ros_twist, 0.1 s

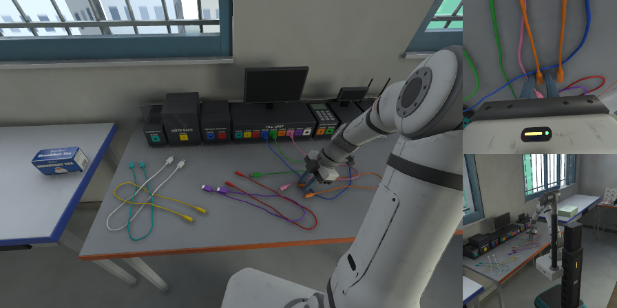R 478 49 15, -17 31 -94, -87 -49 0, 22. Base. Head 17 46. Camera 0 175 604, 67 21 -72, 30 -95 0

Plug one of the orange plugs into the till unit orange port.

twist: {linear: {x: 0.003, y: -0.002, z: 0.000}, angular: {x: -0.02, y: 0.00, z: 0.04}}
gripper: {position: 0.022}
cmd_vel: {linear: {x: 0.000, y: 0.000}, angular: {z: 0.00}}
head: {pan: 0.00, tilt: 0.00}
